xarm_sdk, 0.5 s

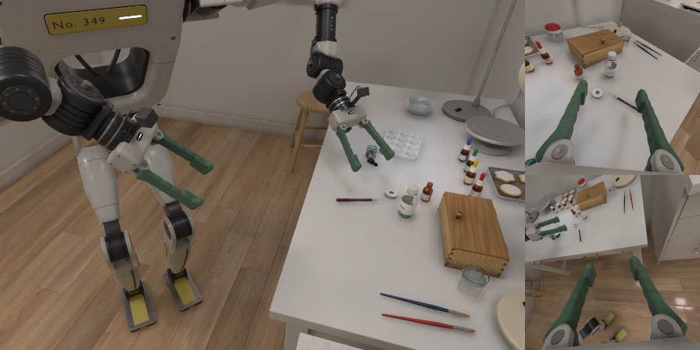R 547 66 221, 30 68 -67, 78 -57 -23, 70. L 509 562 99, 87 0 -49, -1 -100 -3, 98. Camera 1101 -98 655, -71 39 -59, 48 88 1
right.set_servo_cartesian([546.9, 66.4, 220.9, -160.8, -44.6, 40.1])
right.set_gripper_position(483)
left.set_servo_cartesian([509.5, 561.9, 99.3, -177.0, -60.3, -3.3])
left.set_gripper_position(671)

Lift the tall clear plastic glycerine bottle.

right.set_servo_cartesian([555.6, 125.8, 226.0, -166.5, -32.1, 28.4])
right.set_gripper_position(442)
left.set_servo_cartesian([567.5, 561.4, 69.0, -179.5, -73.5, 5.5])
left.set_gripper_position(644)
